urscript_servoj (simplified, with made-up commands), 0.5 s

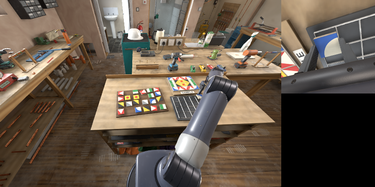R joints 36 65 38 0 78 -128, 579 -369 58, 0 1 -100, -100 -3 0, 47. Torso joints 508. Base. Camera 22 151 674, 69 -1 -72, -1 -100 0
servoj([0.6213, 1.1285, 0.6666, 0.0082, 1.3536, -2.2256])
rq_move(146)
set_torso([0.508])
set_base([0.000, 0.000, 0.0000])

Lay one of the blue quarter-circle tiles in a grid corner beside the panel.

servoj([0.6171, 1.1376, 0.6884, -0.0067, 1.3131, -2.2179])
rq_move(160)
